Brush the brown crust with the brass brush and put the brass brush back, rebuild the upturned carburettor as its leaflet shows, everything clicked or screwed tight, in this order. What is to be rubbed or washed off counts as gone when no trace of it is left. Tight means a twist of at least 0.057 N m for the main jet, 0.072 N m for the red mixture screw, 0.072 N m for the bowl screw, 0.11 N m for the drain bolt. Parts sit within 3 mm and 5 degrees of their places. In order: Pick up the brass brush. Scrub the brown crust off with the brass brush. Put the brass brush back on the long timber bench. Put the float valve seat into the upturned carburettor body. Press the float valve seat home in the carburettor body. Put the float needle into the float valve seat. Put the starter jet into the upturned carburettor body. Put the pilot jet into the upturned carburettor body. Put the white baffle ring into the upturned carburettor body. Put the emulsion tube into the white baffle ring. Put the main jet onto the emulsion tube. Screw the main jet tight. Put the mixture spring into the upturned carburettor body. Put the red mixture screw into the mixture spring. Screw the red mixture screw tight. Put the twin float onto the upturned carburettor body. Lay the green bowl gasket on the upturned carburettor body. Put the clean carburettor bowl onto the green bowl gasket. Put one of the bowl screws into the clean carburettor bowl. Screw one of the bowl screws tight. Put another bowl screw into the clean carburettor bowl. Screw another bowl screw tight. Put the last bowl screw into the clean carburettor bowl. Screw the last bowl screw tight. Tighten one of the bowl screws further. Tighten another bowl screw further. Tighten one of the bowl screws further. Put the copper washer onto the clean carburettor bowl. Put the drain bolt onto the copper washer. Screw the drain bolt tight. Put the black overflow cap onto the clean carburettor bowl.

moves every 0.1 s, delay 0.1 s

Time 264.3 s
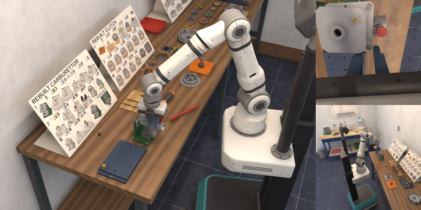C541 R494784547503600508595500469014e566673564

R500499500500494500500
R501500500500488500500
R501500500500485500500
R501500500500484500500
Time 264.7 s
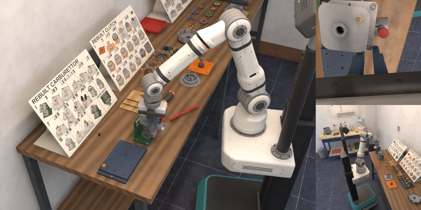C541 R494784547502600508598500480014e567673564

R501500500500484500500
R501500500500484500500
R501499500500484500500
R501499500500484500500
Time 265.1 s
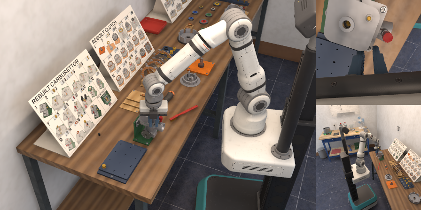C541 R494784547500600508600500503014e568673565

R501500500499484500500
R501500501497483499500
R501500501497482499500
R500499501497482499500
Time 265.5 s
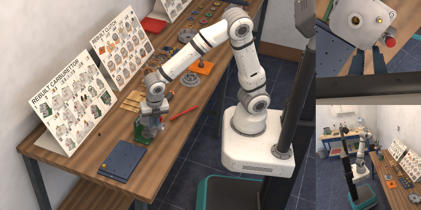C541 R494784548499600505596500528014e569672565

R500499501497482499500
R500499501497483499500
R501500501498489499500
hold
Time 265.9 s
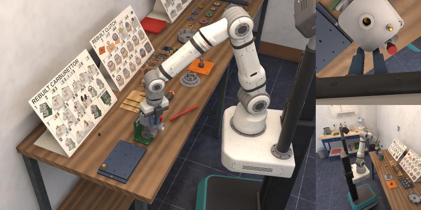C541 R495783548500600501586500551014e569672566

R500500500
hold
hold
hold
R500500500500500500486
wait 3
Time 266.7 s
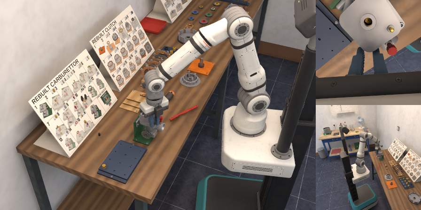C541 R495784548500600500585500552013e569672566

hold
hold
R500500500500501500500
R500500500500504500500
R500500500500507500500
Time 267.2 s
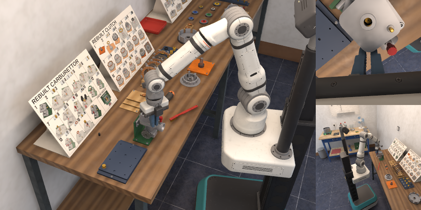C541 R495784548500600500586500552007e569672566

R500500500500508500500
R500500500500508500500
hold
hold
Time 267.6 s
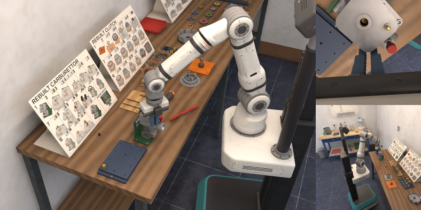C541 R495784548500600500590500543007e569672566

hold
R500500500500503500500
R500500500500506500500
hold
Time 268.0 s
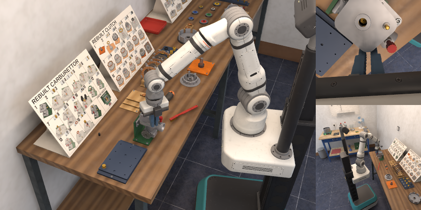C541 R495784548500600500591500540007e569672566

hold
hold
R500500500499503500500
R500500500499505500500
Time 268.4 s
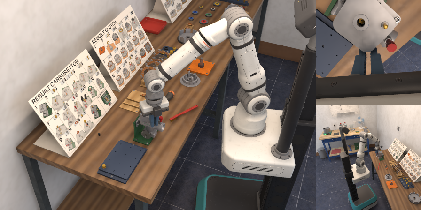C541 R494784548500600500593500537007e569672566

R500500500500505500500
hold
hold
R500500500500503500500
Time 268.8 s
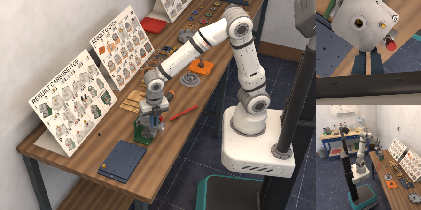C541 R494784548500600500595500532007e569672566

R500500500500505500500
hold
hold
R500500500500501500510
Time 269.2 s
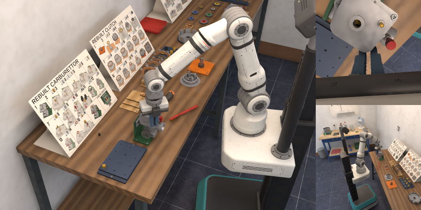C541 R494784548500600500596500528007e569672566

R500500500500501500507
hold
hold
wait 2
R500492500
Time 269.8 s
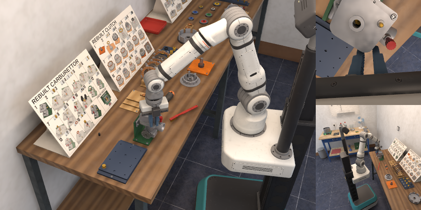C541 R494784548500600500596500527014e569672566

R500485500
R501478500
R500476502500499500513
R498477511500494500500
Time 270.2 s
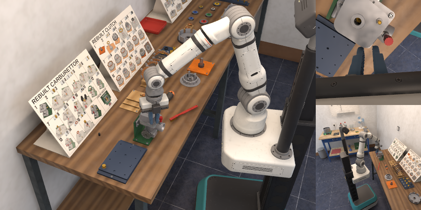C541 R495778548500600500596500527014e572671567

R496482523500490500500
R494490537500488500500
R492499548500489500500
R492506553500490500500
